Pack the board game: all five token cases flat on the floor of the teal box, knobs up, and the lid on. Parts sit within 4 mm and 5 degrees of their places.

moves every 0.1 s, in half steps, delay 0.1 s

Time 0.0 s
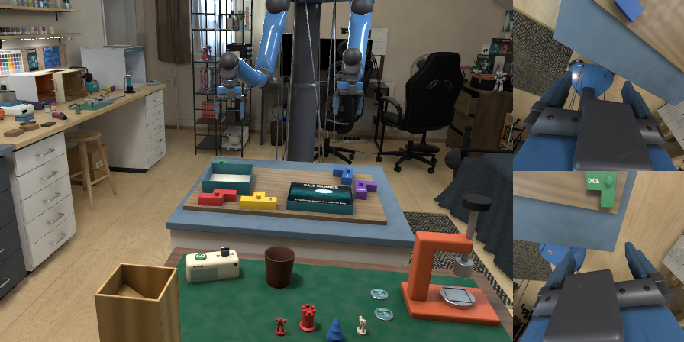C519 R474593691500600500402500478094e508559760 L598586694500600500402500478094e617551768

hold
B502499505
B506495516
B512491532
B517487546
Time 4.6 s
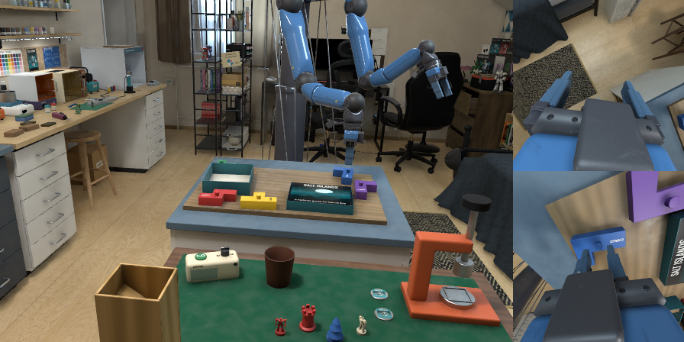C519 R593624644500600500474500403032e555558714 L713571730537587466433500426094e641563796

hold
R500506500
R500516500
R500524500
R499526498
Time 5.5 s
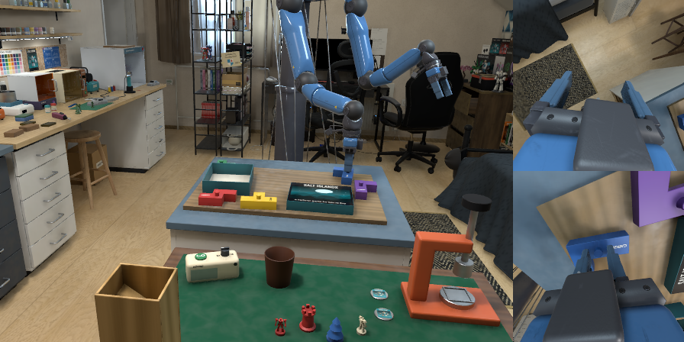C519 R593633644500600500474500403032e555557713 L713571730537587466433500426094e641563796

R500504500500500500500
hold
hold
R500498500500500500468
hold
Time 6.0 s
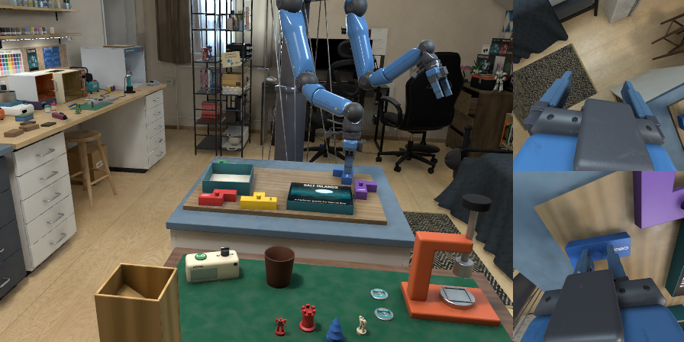C519 R593633644500600500475500403032e555557712 L713571730537587466433500426094e641563796

hold
hold
hold
hold
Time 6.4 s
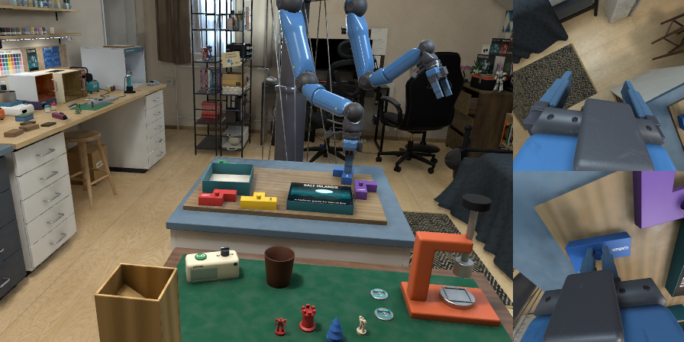C519 R593633644500600500475500403016e555557712 L713571730537587466433500426094e641563796

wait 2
R498480501
R498458501
R500442500
R498438501503502501500
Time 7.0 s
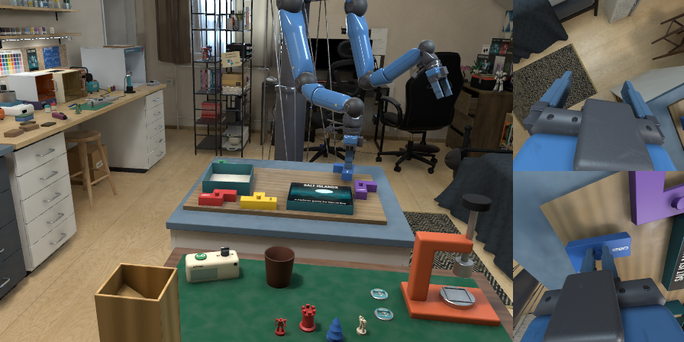C519 R593625644500600500475500403016e555558714 L713571730537587466433500426094e641563795

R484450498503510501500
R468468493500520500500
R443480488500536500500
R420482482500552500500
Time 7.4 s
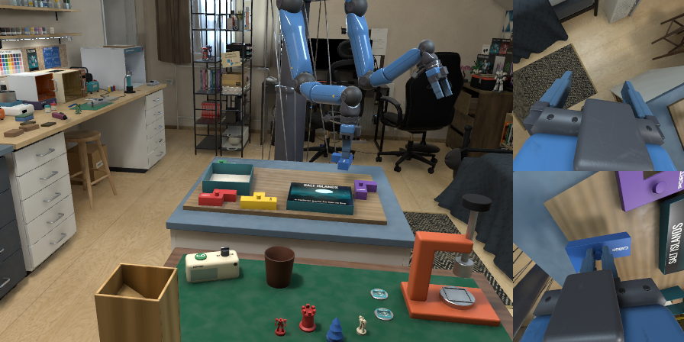C519 R586617642500600500459500409016e552559715 L713571730537587466433500426094e641563796

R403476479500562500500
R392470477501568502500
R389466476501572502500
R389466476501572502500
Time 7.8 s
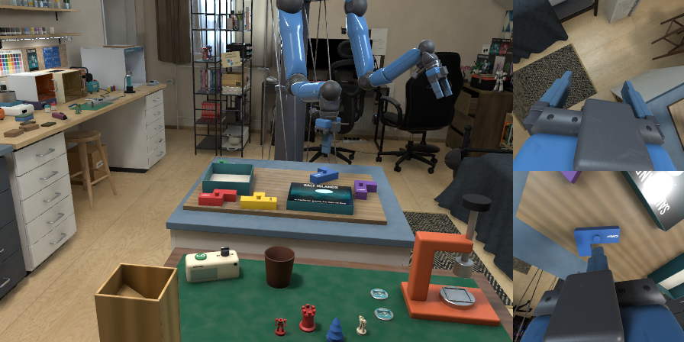C519 R564611637501600501420501440000e544560714 L713571730537587466433500426094e641563796

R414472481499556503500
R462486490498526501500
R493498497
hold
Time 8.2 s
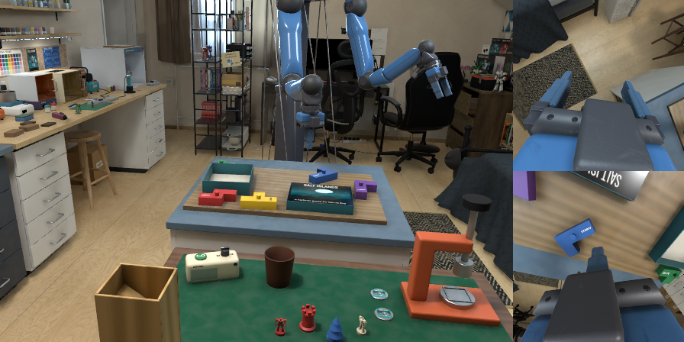C519 R552608635500600500407500462000e541560713 L713571730537587466433500426094e641563796

R507502503501498502532
R516514506504494502500
R532532507509486503500
R551552511513476505500
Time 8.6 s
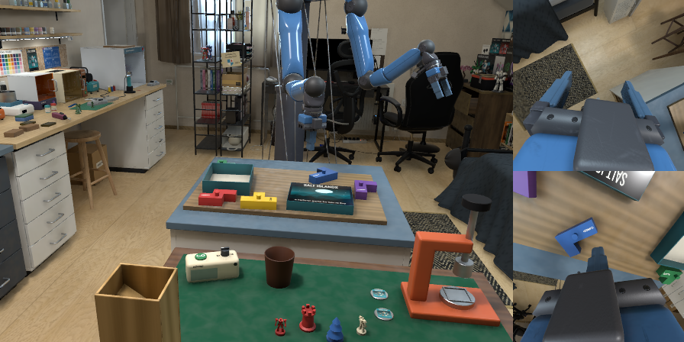C519 R556611636499600504409500458006e542559712 L713571730537587466433500426094e641563796

R562562516514472507500
R557556517513474508500
R544542511510480508500
R527524508505488504500
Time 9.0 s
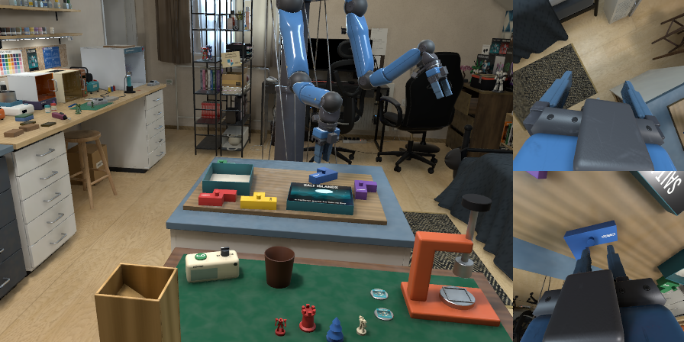C519 R568623639491599513419500441032e549556707 L713571730537587466433500426094e641563795

R513512505503494501500
R504506502
R500504500500500500500
hold
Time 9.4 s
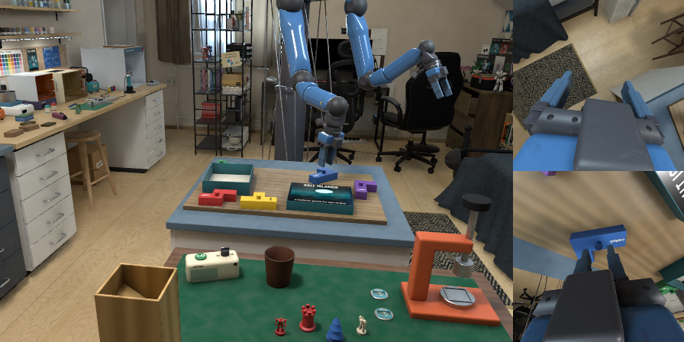C519 R570625640490599514421501439032e550555706 L713571730537587466433500426094e641563796

R500502500
hold
R500500500
hold
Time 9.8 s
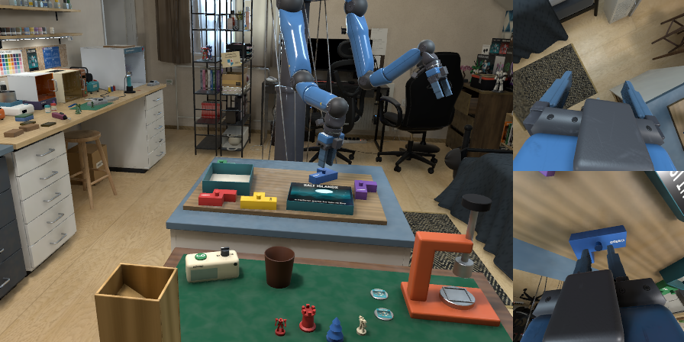C519 R570626639490599514421500439032e550555706 L713571730537587466433500426094e641563796

hold
R498506501490502492500
R497514502481502486500
R496520505481502486500
R497522502486502490500
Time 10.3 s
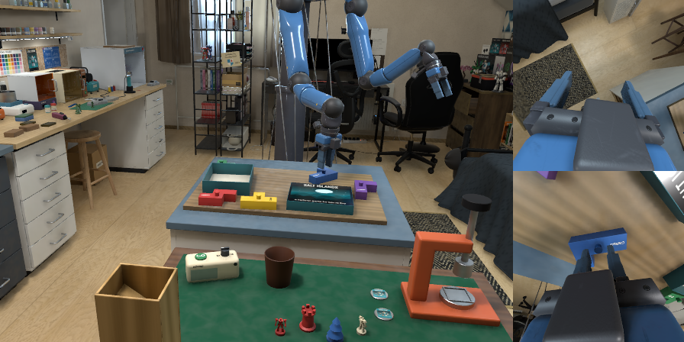C519 R569628640496600505420500440032e548558711 L713571730537587466433500426094e641563795

R498522501491500494500
R500520500496500498500
R500514500
R500508500
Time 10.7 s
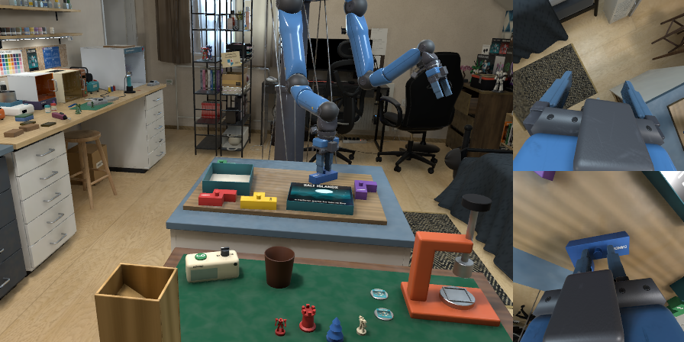C519 R569633640500600500419500441032e546560715 L713571730537587466433500426094e641563796

R500504500
hold
hold
R500498500500500500468
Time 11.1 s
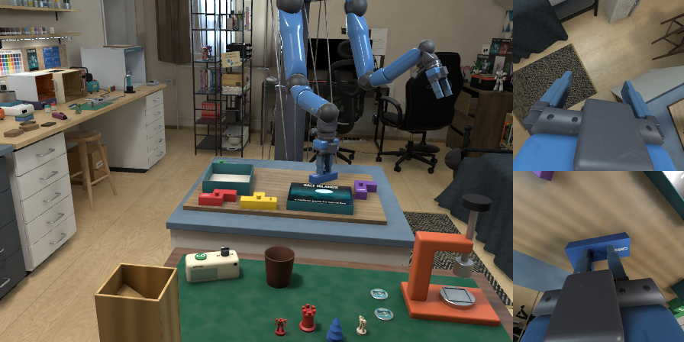C519 R569633640500600500420500441032e546560715 L713571730537587466433500426094e641563795

hold
hold
hold
hold
hold
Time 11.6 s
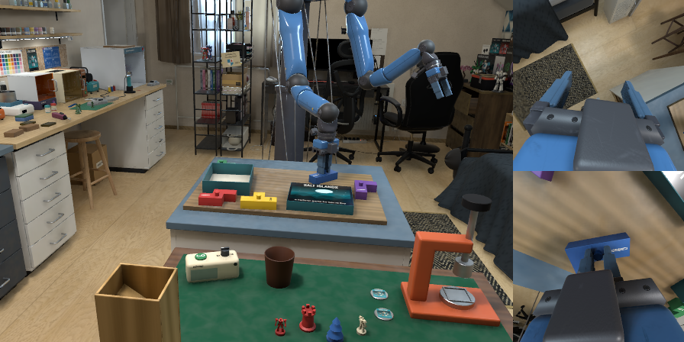C519 R569633640500600500419500441016e546560715 L713571730537587466433500426094e641563796

hold
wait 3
R501480502
R501458502
R500442500
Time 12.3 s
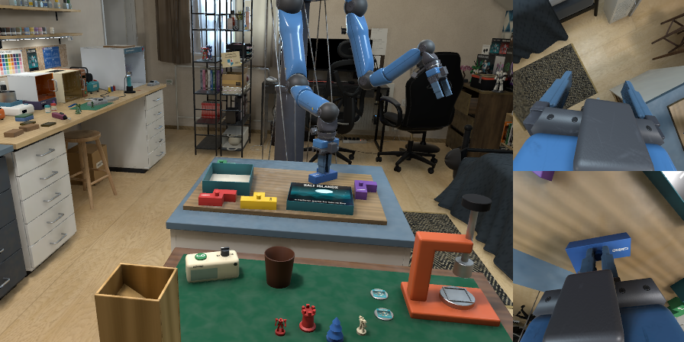C519 R569630640500600500419500441016e546560716 L713571730537587466433500426094e641563795

R496436501
R486448497500508500500
R471468493500518500500
R448478487500532500500
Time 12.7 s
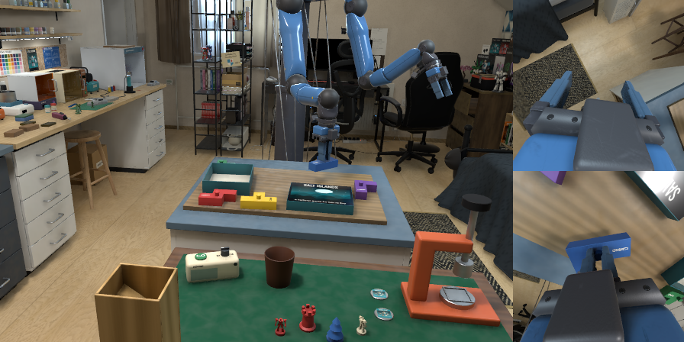C519 R567619640500600499417500444016e544561717 L713571730537587466433500426094e641563796

R428480483500544500500
R413472479500552500500
R404464476501558502500
R401460475501562502500
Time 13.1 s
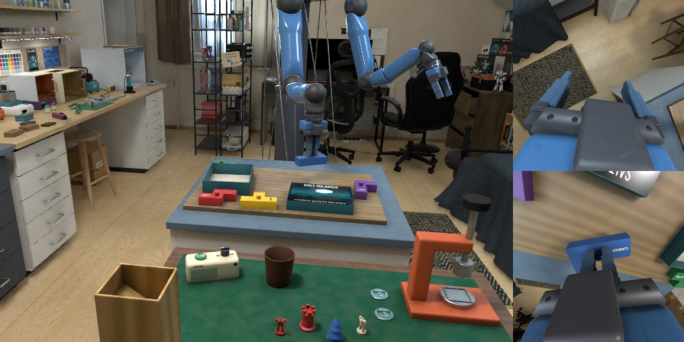C519 R553614636500600499404500470016e541561716 L713571730537587466433500426094e641563796

R401460478500562500500
R401460478500562500500
R399460477500562500500
R399460477501560502500
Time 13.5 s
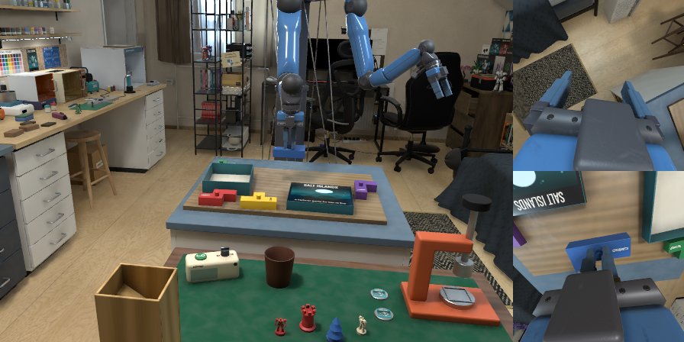C519 R531606631500600500402500518016e534559710 L713571730537587466433500426094e641563796

R399460477501560502500
R401460475498562501500
R402460477498562501500
R401460478500560500500
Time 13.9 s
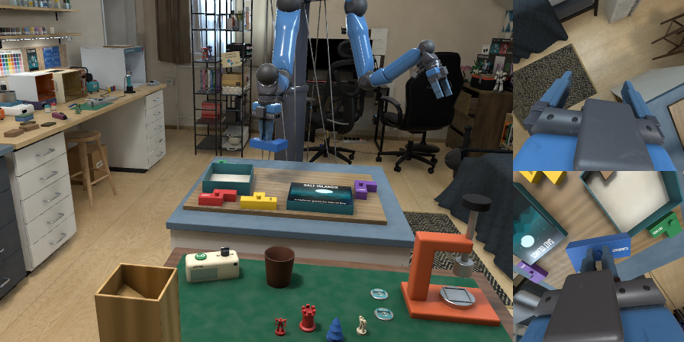C519 R507596625500600500424500565016e523552701 L713571730537587466433500426094e641563796

R399460477500560500500
R399460477500562500500
R402460477499560503500
R408462478499556503500
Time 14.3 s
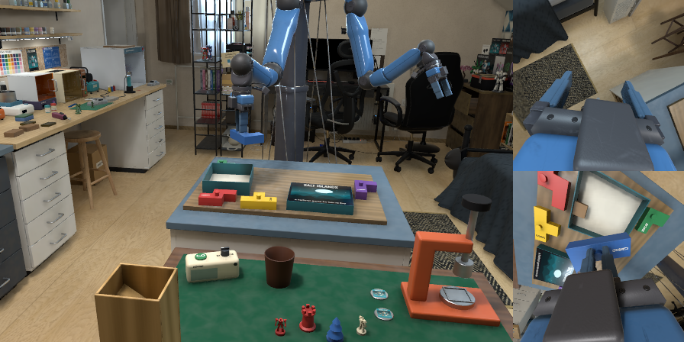C519 R484588620500600500462500593016e512543692 L713571730537587466433500426094e641563796

R416464480498552501500
R431470484500544500500
R446478488500532500500
R466486492498520501500
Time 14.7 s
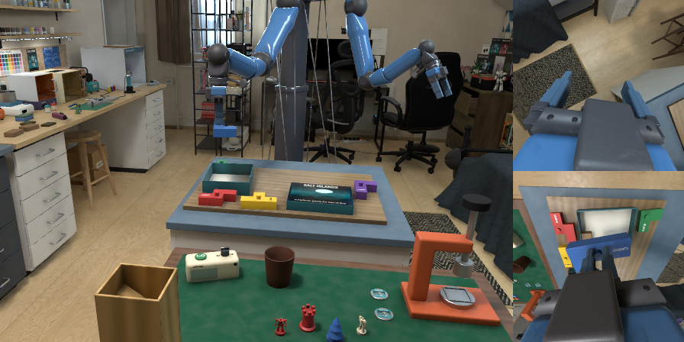C519 R467581616500600501498499600016e503533685 L713571730537587466433500426094e641563796

R482490495498512501500
hold
hold
hold
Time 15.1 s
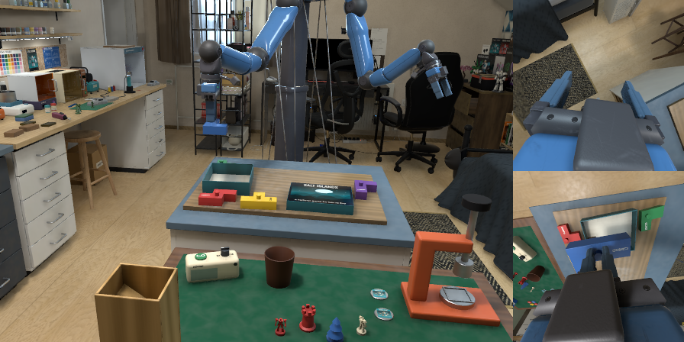C519 R464579615500600500506500600016e501531685 L713571730537587466433500426094e641563796

R498502501 L500502500
R498510501e500512500 L500512500e500512500
R500522500e500526500 L498524501e500526500
R500536500e500536500 L498536501e500538500
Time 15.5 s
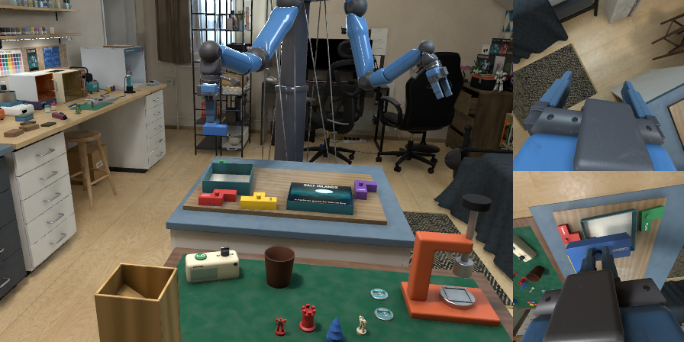C519 R463581615500600500505500600016e501534685 L713573730537587466433500426094e641565796

R500546500e500540500 L500546500e498542501
R500550500e501542502 L502552499e497542502
R501544502e501542502 L501546502e498540501
R501538502e500540500 L499540503e500540500
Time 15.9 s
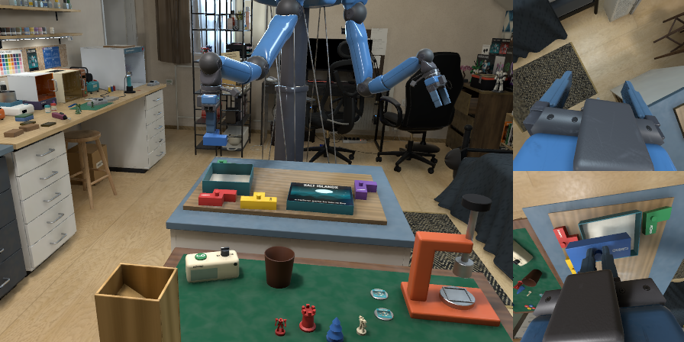C519 R463592615500600500505500600016e502543685 L713584730537587466433500426094e640575796

R500538500e500540500 L501538502e500540500
R500538500e500540500 L500540500e500540500
R500540500e500540500 L500540500e500540500
R500536500e500540500 L500536500e502540499
